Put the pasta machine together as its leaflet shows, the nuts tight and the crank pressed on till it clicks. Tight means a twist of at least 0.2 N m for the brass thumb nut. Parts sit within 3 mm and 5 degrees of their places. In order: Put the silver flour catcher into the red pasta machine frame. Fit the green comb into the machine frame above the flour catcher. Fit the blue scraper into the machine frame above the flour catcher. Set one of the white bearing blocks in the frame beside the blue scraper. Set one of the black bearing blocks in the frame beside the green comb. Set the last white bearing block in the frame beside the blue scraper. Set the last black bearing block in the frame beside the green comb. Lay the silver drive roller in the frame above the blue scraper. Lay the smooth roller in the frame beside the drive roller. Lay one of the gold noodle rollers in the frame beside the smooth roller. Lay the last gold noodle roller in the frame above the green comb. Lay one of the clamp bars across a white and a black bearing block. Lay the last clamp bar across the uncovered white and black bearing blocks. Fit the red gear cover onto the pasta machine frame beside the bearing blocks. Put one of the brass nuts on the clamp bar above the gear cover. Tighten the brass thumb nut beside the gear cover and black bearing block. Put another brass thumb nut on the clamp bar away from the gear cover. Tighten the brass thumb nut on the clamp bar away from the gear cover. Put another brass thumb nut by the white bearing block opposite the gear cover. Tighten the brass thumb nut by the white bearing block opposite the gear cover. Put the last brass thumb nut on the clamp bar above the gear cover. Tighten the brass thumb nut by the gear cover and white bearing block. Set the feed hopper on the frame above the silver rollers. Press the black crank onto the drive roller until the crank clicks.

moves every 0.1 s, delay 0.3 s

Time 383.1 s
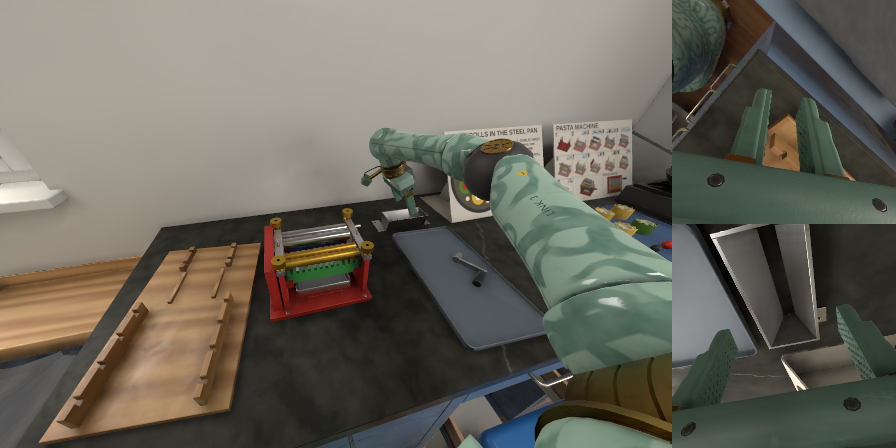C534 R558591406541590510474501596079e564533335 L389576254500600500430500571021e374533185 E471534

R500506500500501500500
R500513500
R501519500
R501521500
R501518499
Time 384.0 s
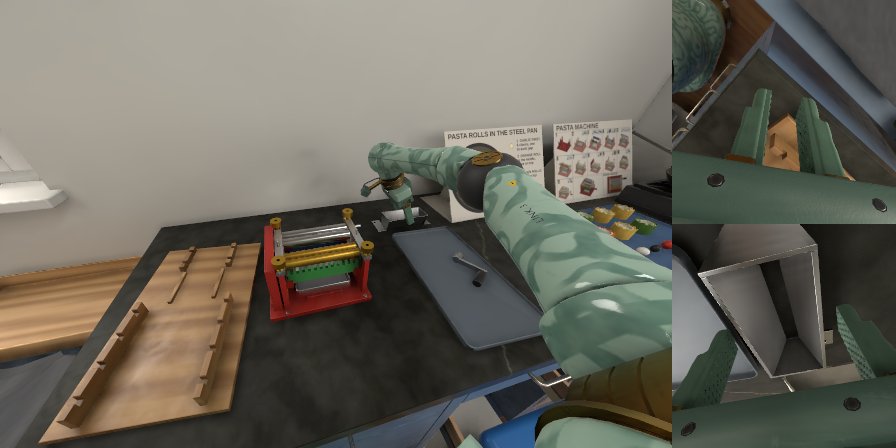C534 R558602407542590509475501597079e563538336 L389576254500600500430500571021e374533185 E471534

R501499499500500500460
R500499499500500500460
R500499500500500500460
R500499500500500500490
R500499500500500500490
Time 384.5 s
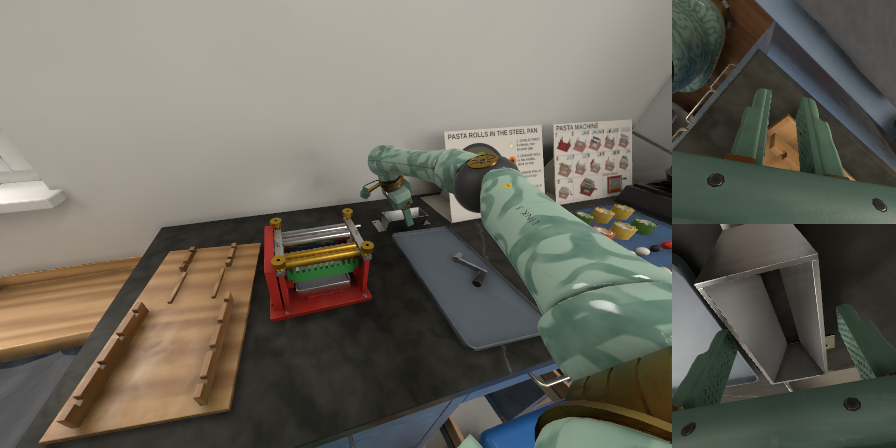C534 R558602406542590509475501597060e563539336 L389576254500600500430500571021e374533185 E471534

R500499499501500500490
hold
hold
hold
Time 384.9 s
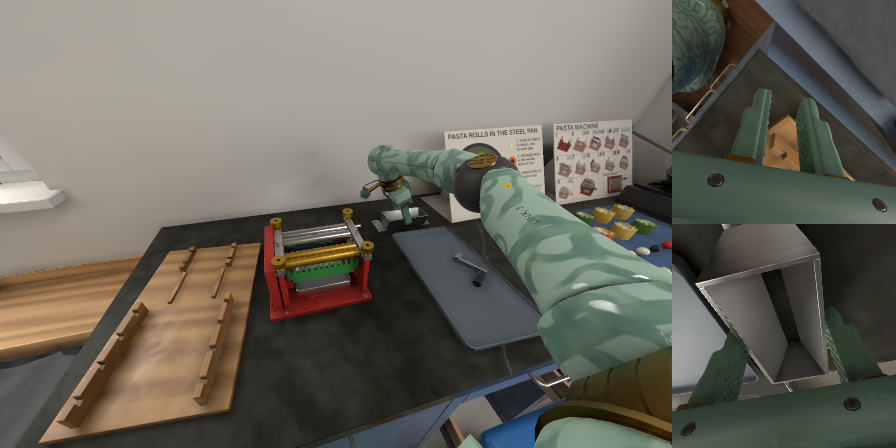C534 R558602407542590509475501597057e563539336 L389576254500600500430500571021e374533185 E471534

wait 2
R500490499499499500500
R499478499499498500500
R495466496497494501500
R490460491495488502500
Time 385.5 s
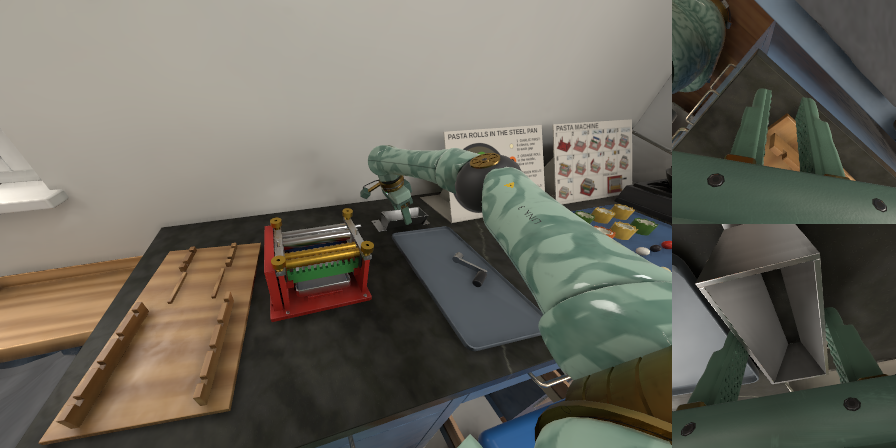C534 R558602406542590510475501597057e563538335 L389576254500600500430500571021e374533185 E471534

R483464486491477504500
R476470481488468506500e517481494
R472475478486464507500e514484494
R471476477486463507500
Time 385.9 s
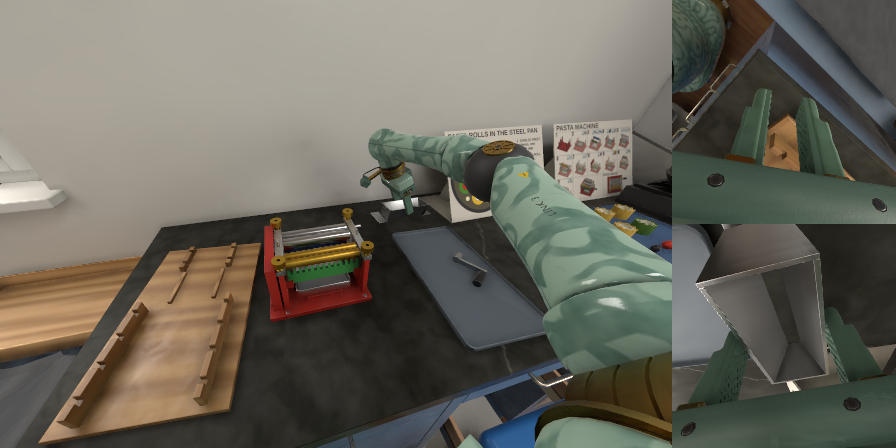C534 R553586404537592511457507590057e568530334 L389576254500600500430500571021e374533185 E471534

R471475477486463507500
R471475477487462507500
R471476477488462507500
R471475477490462508500
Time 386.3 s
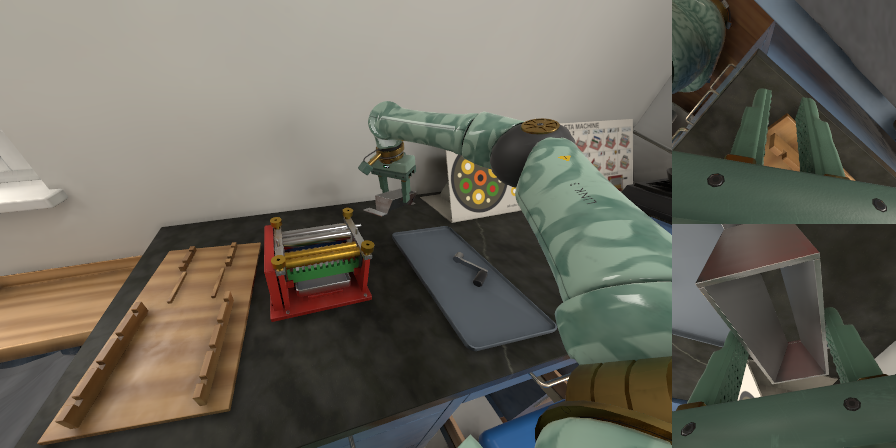C535 R543577396524597508421514559057e572525332 L389576254500600500430500571021e374533185 E471534

R471475477492461509500
R471476477494461510500
R472478477495461510500
R472481477497461510500
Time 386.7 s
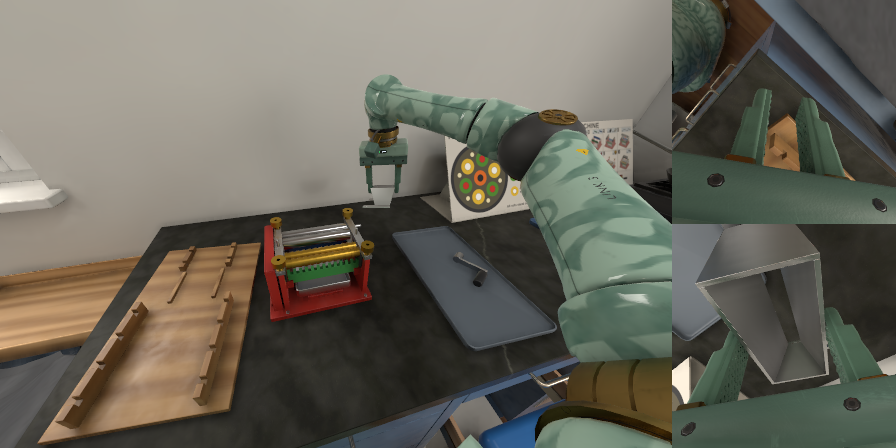C535 R531567386510600502401510507057e573522331 L389576254500600500430500571021e374533185 E471534

R471486477498461511500
R471492477500462511500
R471497478503462512500
R471500479505463513500
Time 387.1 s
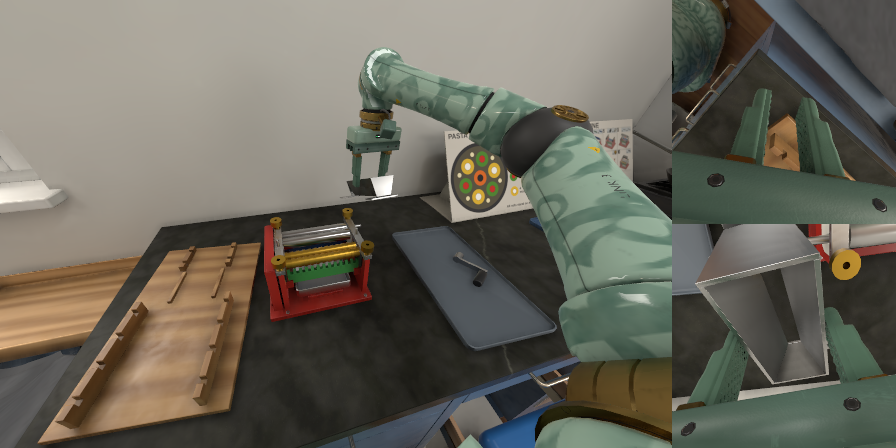C534 R517558376493600497416493446057e573522331 L389576254500600500430500571021e374533185 E471534

R472501478505463513500
R472501478506463512500
R472501478507463513500
R472501478508464513500
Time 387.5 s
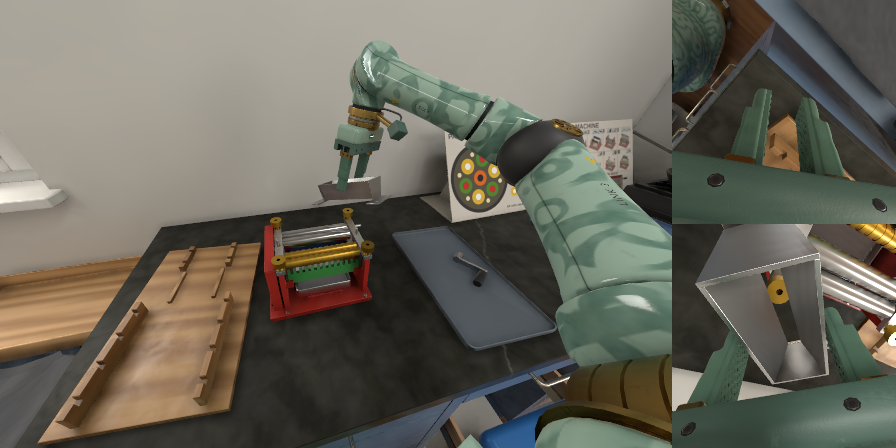C534 R505557367477597494460485410057e574528332 L389576254500600500430500571021e374533185 E471534

R475505480508468512500
R480509484507475510500
R489512491504485506500
R496514496502494503500
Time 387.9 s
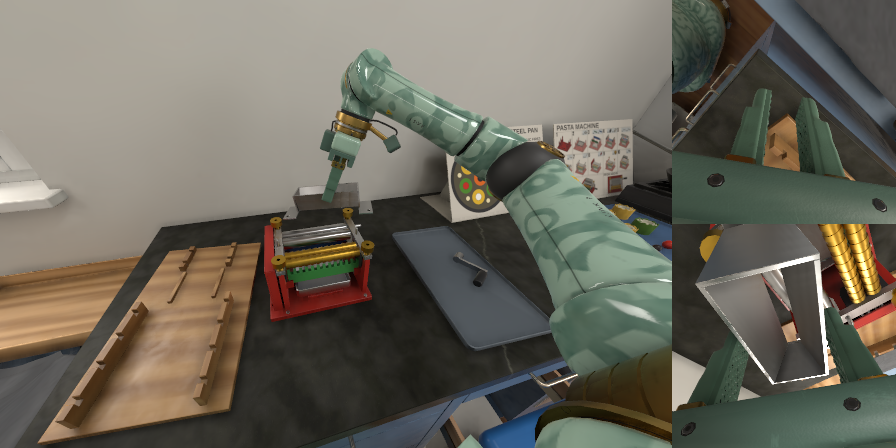C534 R494559358464593490512494401057e573536334 L389576254500600500430500571021e374533185 E471534

R499509499
R500503499500500500500
hold
hold
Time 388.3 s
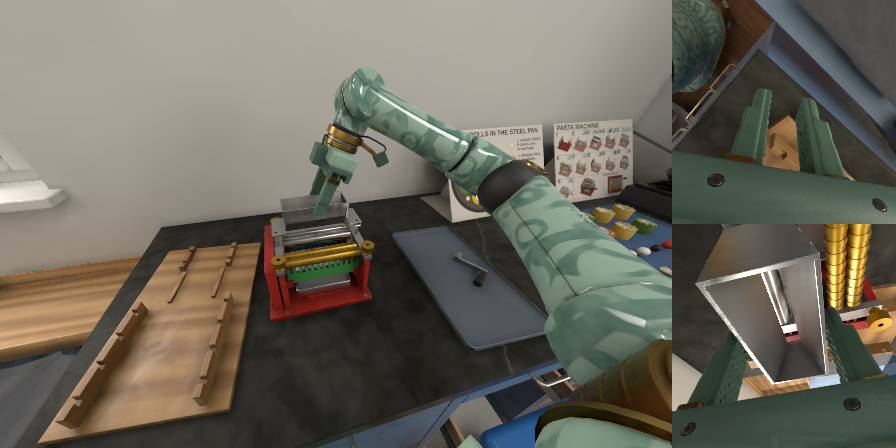C535 R490564356460591488526499403057e573541334 L389576254500600500430500571021e374533185 E471534

R501499500
hold
hold
hold
R501500499
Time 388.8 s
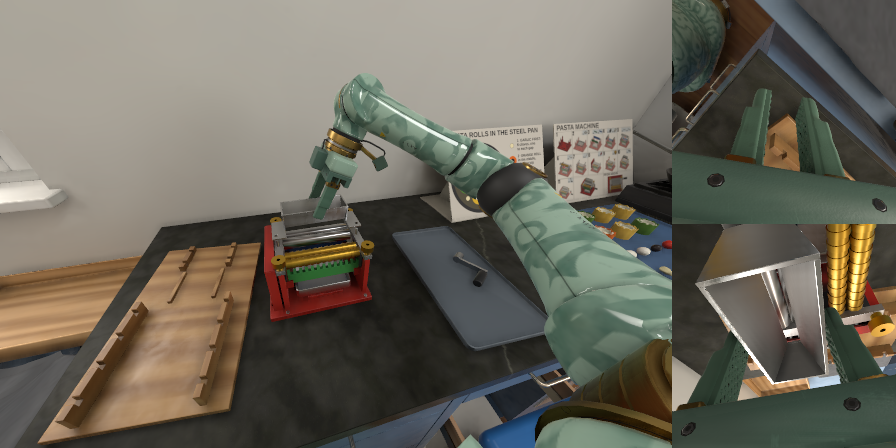C534 R491564356460591488526498403057e573541334 L389576254500600500430500571021e374533185 E471534

R502502499501501501500
R502504500
R502504500
R500504499
R500505499
R500505499
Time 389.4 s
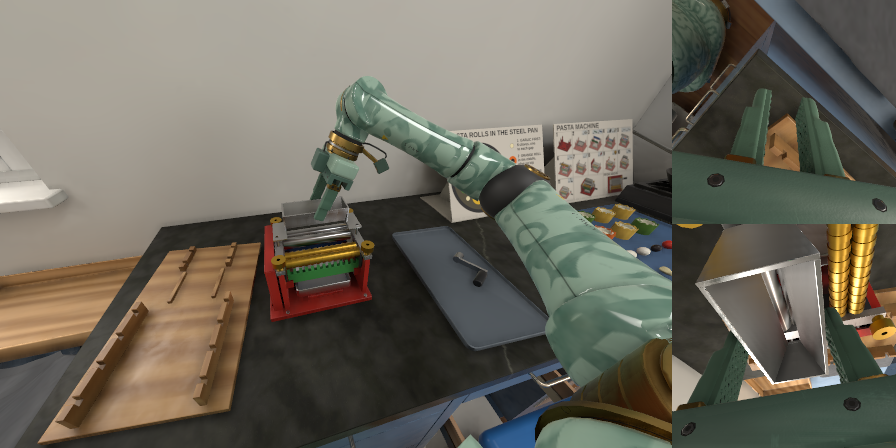C534 R491565356460591489525499403057e574543334 L389576254500600500430500571021e374533185 E471534

R501505500
R501505500
R500505500
R500505499
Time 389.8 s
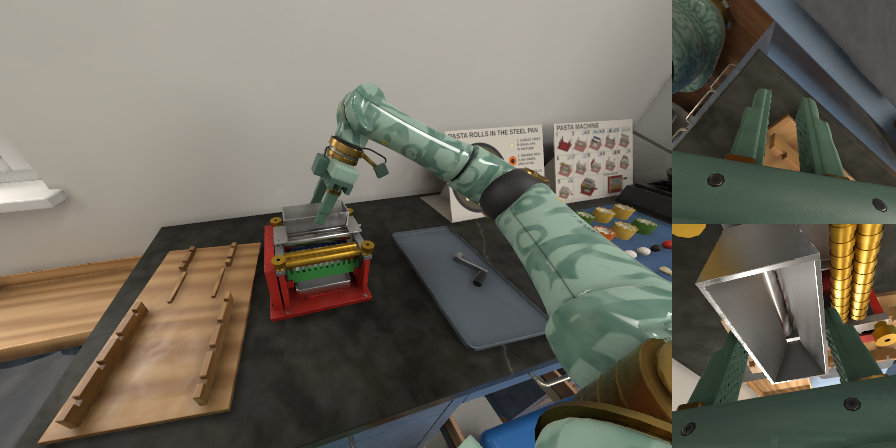C534 R491568356460591489525499403057e575544334 L389576254500600500430500571021e374533185 E471534

R501504499
hold
hold
R500499500
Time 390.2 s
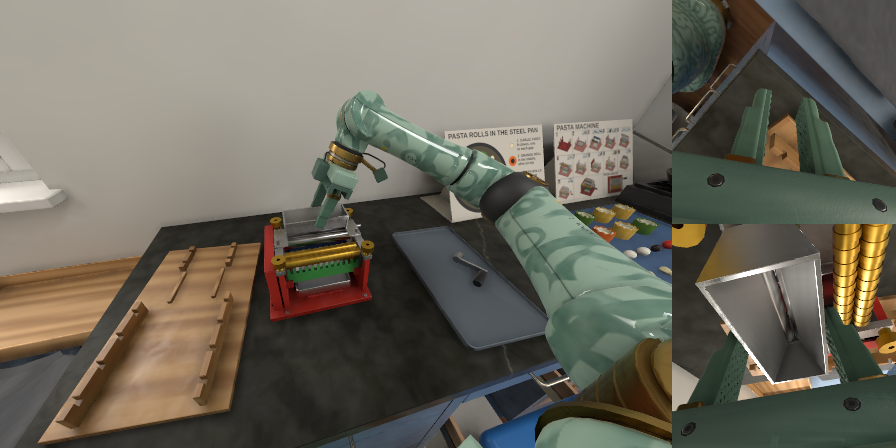C534 R491570356459591489525499403057e575545334 L389576254500600500430500571021e374533185 E471534

hold
hold
hold
R501500499500500500515
hold
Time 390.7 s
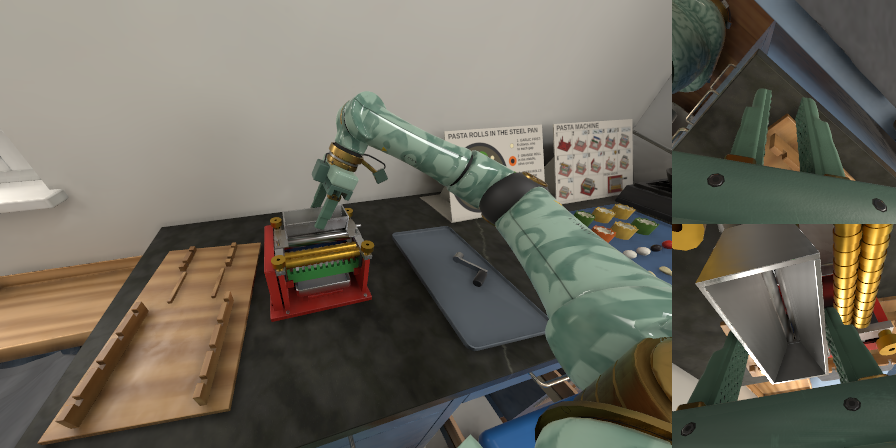C534 R491570356460591489525499403057e575545334 L389576254500600500430500571021e374533185 E471534

R501499499500500500522
R502492500499502500500
R506484500498505499500
R517477500496511497500
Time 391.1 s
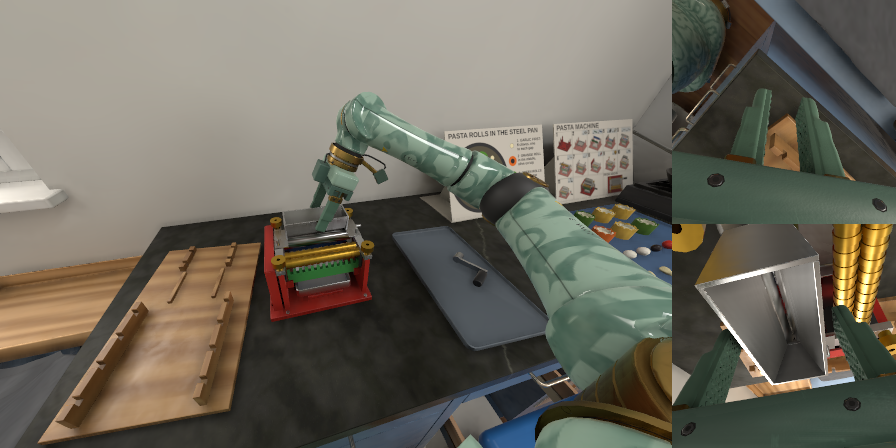C534 R491570355460591489525499403094e575545334 L389576254500600500430500571021e374533185 E471534

R528474499493518495500
R536482499491525493500
R540496500490528492500
R542509501490529492500
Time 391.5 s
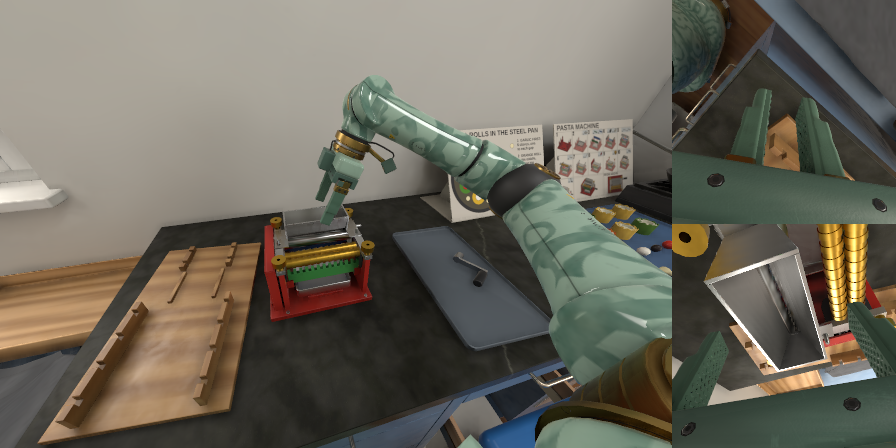C534 R498562356462592490509493401094e579539332 L389576254500600500430500571021e374533185 E471534

R543516500490530492500
R543518500491530492500
R543519500492531492500
R542519501493531493500
